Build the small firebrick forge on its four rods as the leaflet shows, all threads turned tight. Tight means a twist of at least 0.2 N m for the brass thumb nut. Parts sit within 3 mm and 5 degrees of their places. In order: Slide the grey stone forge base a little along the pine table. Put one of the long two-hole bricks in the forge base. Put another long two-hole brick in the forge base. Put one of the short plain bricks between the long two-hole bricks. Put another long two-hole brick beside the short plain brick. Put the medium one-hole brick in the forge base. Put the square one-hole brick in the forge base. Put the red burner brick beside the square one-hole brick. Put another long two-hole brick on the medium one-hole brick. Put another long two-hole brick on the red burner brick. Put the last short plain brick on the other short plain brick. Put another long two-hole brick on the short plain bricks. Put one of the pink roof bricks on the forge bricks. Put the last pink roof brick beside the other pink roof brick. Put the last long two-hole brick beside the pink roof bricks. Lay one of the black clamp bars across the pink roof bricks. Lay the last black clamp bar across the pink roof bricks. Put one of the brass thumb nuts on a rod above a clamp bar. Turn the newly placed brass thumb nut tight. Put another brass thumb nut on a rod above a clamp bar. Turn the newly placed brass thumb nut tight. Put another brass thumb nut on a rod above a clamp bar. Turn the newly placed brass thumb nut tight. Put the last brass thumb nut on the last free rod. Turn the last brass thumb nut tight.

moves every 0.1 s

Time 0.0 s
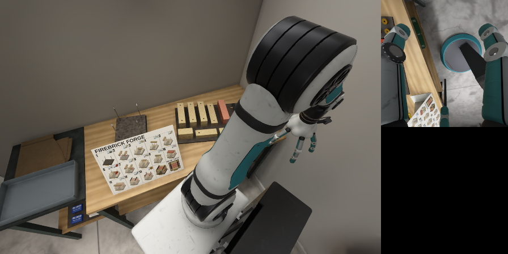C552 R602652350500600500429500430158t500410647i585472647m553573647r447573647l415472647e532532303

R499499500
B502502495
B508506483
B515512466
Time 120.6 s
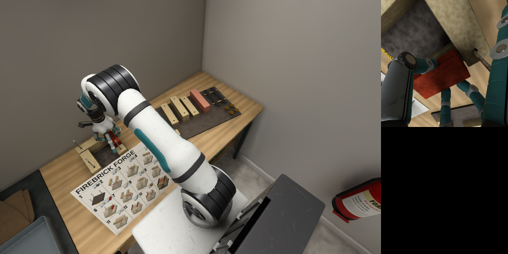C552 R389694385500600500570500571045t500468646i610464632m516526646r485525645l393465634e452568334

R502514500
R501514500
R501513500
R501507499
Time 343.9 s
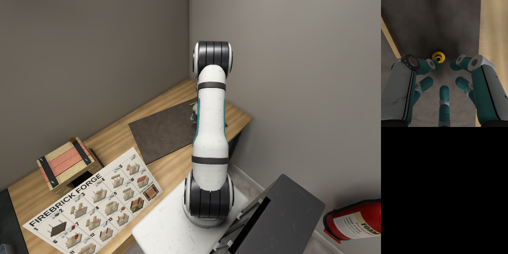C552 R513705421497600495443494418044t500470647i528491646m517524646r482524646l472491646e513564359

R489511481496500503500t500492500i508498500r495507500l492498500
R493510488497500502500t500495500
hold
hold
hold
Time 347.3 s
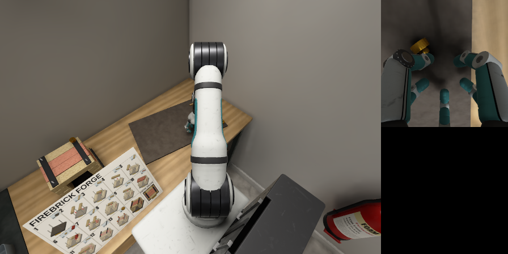C552 R506712411494600492443490418060t500459648i535489646m521529646r478530647l465489646e510565359

R501475500t500503499
R502481501t500503499
hold
hold
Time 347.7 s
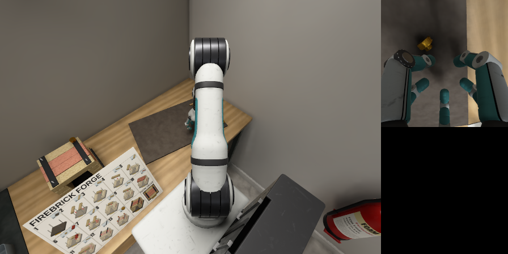C552 R507706411494600492443490418058t500462647i535489646m521529646r478530647l465489646e510561356

hold
R504494505
R509491510
R511498512
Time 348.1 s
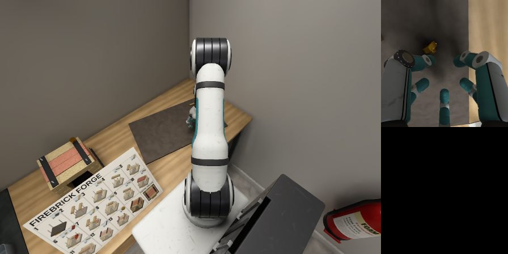C552 R509704414494600492443490418058t500463646i535489646m521529646r478530647l465489646e511561356

R509507509500501500500
R505506505
R502501501
hold
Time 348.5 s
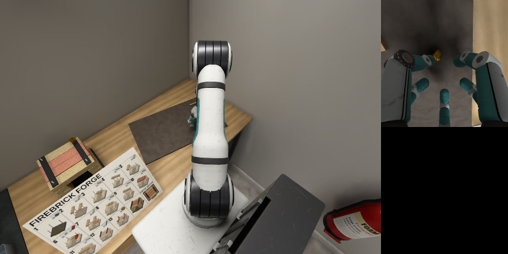C552 R511706416494600492442490419058t500463646i535489646m521529646r478530647l465489646e512564358

hold
R500504499
R500508499
R500508499
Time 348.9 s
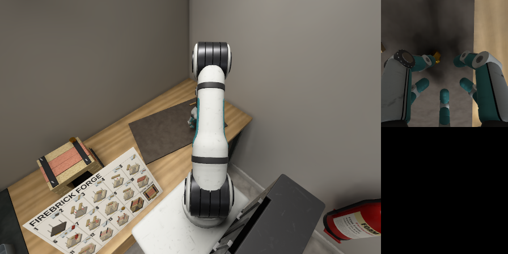C552 R511709416494599492442490419058t500463646i535489646m521529646r478530647l465489646e512565359

R500505499
hold
hold
R499498497
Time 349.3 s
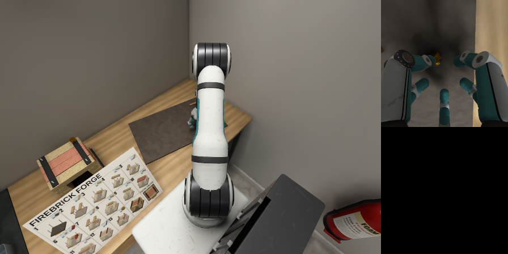C552 R511710416494600492442490419058t500463646i535489646m521529646r478530647l465489646e512566360

R497497494
R496497493
R496498493
R496499494
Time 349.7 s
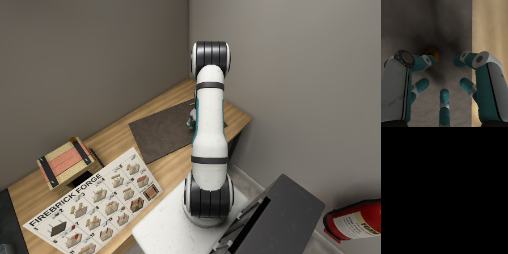C552 R509709414494600492442490419058t500463646i535489646m521529646r478530647l465489646e511565359

R496500494
hold
R500499498
hold
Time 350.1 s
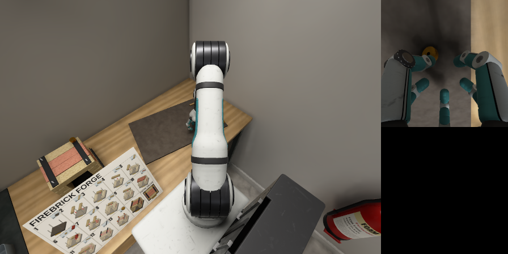C552 R508709413494600492442490419058t500463646i535489646m521529646r478530647l465489646e511564359

hold
hold
hold
R498499496
R497499494
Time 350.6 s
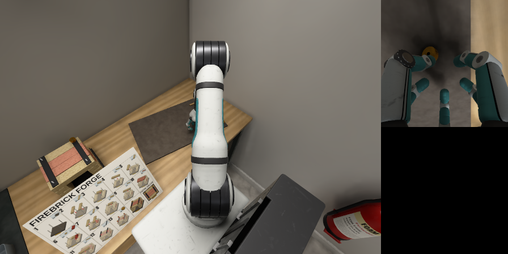C552 R508709413494600492442490419058t500463646i535489646m521529646r478530647l465489646e511564358

R496500493
R496501493
R496501493
R497501494
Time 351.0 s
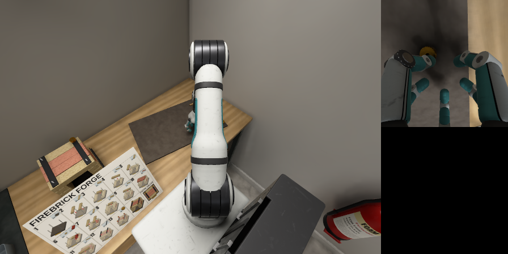C552 R507710410494600492442490419057t500463646i535489646m521529646r478530647l465489646e510563358

R497502494
R497502494
R498498496
R500491498
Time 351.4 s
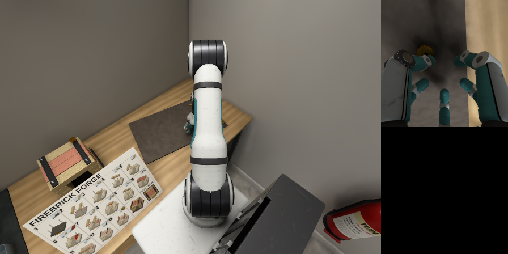C552 R505711408494600492442490419057t500463646i535489646m521529646r478530647l465489646e509563358

R501481499
R501474499
R500481499
hold
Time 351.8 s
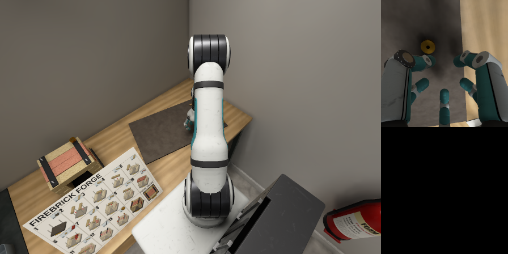C552 R505703408494600492442490419057t500463646i535489646m521529646r478530647l465489646e509558354

hold
hold
hold
hold
R501499498
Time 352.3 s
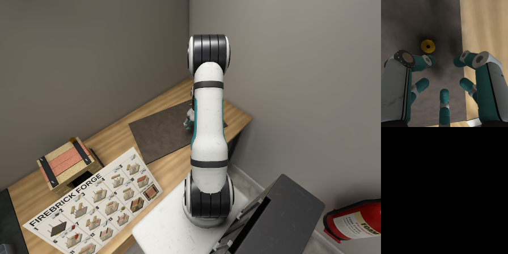C552 R505703408494600492442490419057t500463646i535489646m521529646r478530647l465489646e509558354

hold
R501499499
hold
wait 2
R504496504501500499500t500503500i497500500m498498500r502497500l502500500
